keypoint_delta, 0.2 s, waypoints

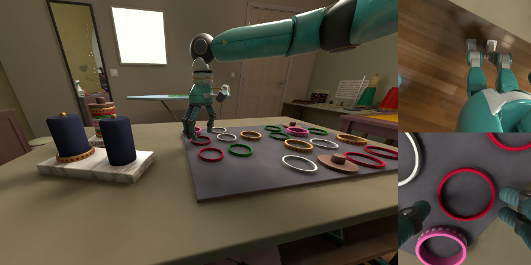R 7 147 410, -2 100 -1, -66 -2 -75, 69, tips 0 -44 146, 12 42 147, -12 43 147. L -274 -112 -8, 0 100 0, 83 0 56, 126, tips 0 75 145, 12 -74 147, -12 -74 147. Base. Head -34 20. Camera 191, 0 34 94, 100 0 0

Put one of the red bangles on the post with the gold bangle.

R500517500503500503497500497t500501500i500500500m500500500 L500500500 B500500500 E501500
